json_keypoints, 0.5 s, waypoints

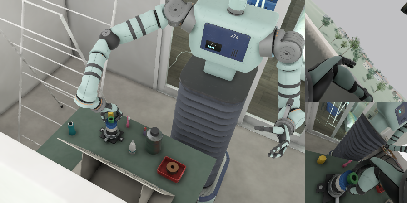R 419 -338 112, 0 0 -100, -71 70 0, 38, tips 12 14 105, 20 64 105, 6 64 105. L 475 260 406, 64 -75 14, -76 -65 -1, 81, tips 13 10 103, 18 -89 104, 3 -89 105. Base. Camera 1198 174 1188, -64 -27 -72, -44 90 6
{"right": {"points": [419.2, -337.3, 231.9, 440.0, -357.9, 112.0, 398.9, -317.3, 111.8], "thumb": [12.1, 13.9, 104.5], "index": [20.3, 64.2, 105.3], "middle": [5.7, 64.4, 104.9]}, "left": {"points": [397.9, 350.4, 389.6, 436.8, 227.3, 405.6, 513.2, 292.7, 406.9], "thumb": [12.7, 10.3, 103.3], "index": [17.8, -89.0, 104.3], "middle": [3.4, -89.5, 105.3]}, "base": [0.0, 0.0, 0.000]}

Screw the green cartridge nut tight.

{"right": {"points": [419.8, -337.2, 231.8, 435.0, -353.0, 111.9, 404.7, -322.3, 111.8], "thumb": [12.7, 21.7, 104.6], "index": [20.3, 55.6, 105.4], "middle": [5.7, 57.5, 104.9]}, "left": {"points": [398.2, 350.7, 389.4, 437.0, 227.6, 405.4, 513.5, 293.0, 406.8]}, "base": [0.2, -0.1, 0.000]}
